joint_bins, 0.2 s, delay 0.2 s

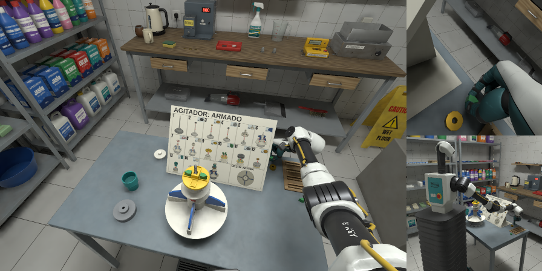R joints 36 35 42 54 -53 -29, 543 -520 28, 1 17 -99, 100 -5 0, 0, tips 15 35 124, 16 57 126, 6 44 67, -10 41 58, -21 40 53. Torso joints 348. Base. Head -18 42. Camera 89 -31 733, 68 -23 -70, -31 -95 1

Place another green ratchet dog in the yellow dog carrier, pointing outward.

132 144 139 153 98 122 0 128 128 128 128 128 128 128 128 128 128 128 128 128 128 128 128 128 128 128 128 128
